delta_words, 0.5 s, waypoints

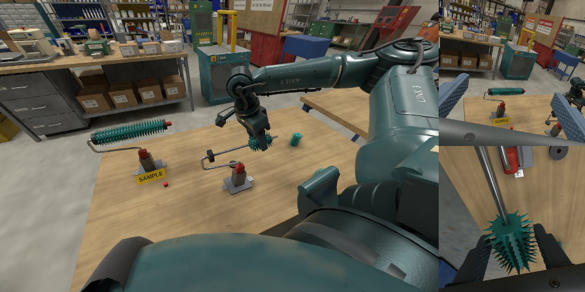R 129 327 362, 38 92 0, -36 15 92, 57. L -383 -9 -94, 3 7 100, 100 -4 -3, 110. Base. Head -29 44. Camera 554, 0 69 72, 100 0 0

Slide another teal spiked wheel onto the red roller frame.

R tipaway 0 open 19 L right 0 B500500500 E501500
